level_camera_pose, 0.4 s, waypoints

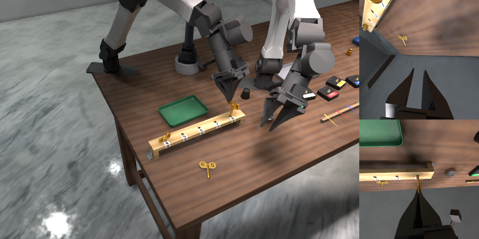R 162 574 687, 38 79 -48, 75 4 66, 1. L 246 549 545, -44 68 -59, 90 33 -30, 24. Camera 674, 1 70 72, 100 -2 0
R540643422538579452575504566001 L562637386456568441590533470024

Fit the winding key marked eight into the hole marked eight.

R540645422538579452575504566000 L561637386
